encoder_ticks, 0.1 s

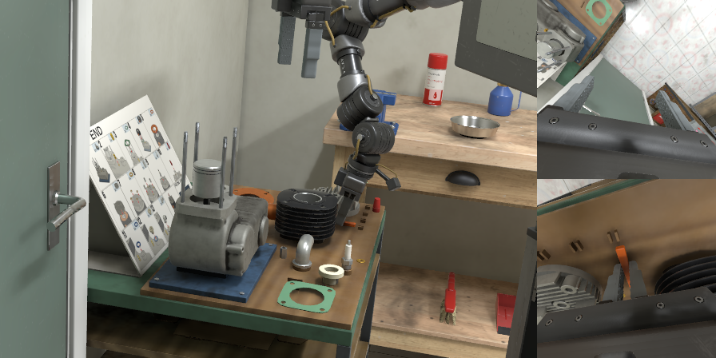R joints 42 61 -118 117 -11 -59 -36, 238 -392 832, 22 -14 -97, 55 84 0, 11. L joints 121 7 -118 77 -74 34 156, 591 111 1295, 3 1 -100, 3 100 1, 97. Torso joints 932. Base. Camera 1110 1360 1542, -35 -89 -31, -94 34 8
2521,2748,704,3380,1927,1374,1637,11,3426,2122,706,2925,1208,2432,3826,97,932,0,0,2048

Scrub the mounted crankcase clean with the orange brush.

2506,2821,694,3453,2098,1394,1476,0,3422,2129,722,3036,1261,2284,3836,65,932,0,0,2048
